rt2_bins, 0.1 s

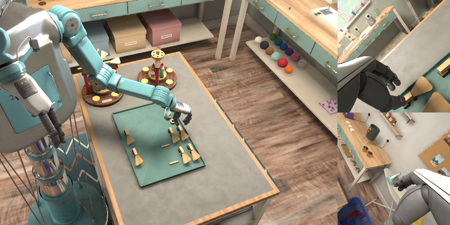R 440 -115 615, 0 0 -100, 100 -8 0, 96, tips 15 -12 123, 21 106 124, 4 106 125. L 404 508 78, 0 0 -100, -46 -89 0, 22, tips 15 -28 125, 24 -66 126, 6 -65 125. Base. Camera 966 -324 1208, -42 54 -73, 76 65 4

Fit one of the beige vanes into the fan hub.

0 128 128 128 128 128 128 0 128 128 128 128 128 128 128 128 128 128 128 125 128 128 128 195 128 128 128 128 128 128 128 128 128 128 128 128
